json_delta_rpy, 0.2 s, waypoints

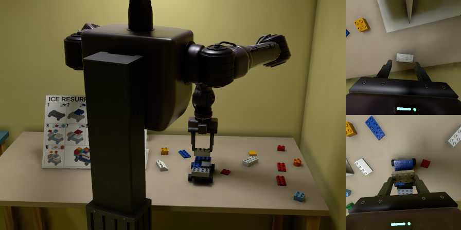R 398 -81 111, 0 0 -100, 27 -96 0, 57. L 581 277 92, -1 0 -100, -8 100 0, 62. Base. Camera -1073 -579 852, 86 36 -36, 39 -92 0

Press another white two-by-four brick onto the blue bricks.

{"right": {"position": {"x": -1.1, "y": -3.2, "z": 0.3}, "rotation": {"roll": 0.1, "pitch": 0.1, "yaw": -2.1}, "grip": 0.39}, "left": {"position": {"x": 4.5, "y": 2.4, "z": -34.1}, "rotation": {"roll": -0.1, "pitch": -0.3, "yaw": 0.0}}}
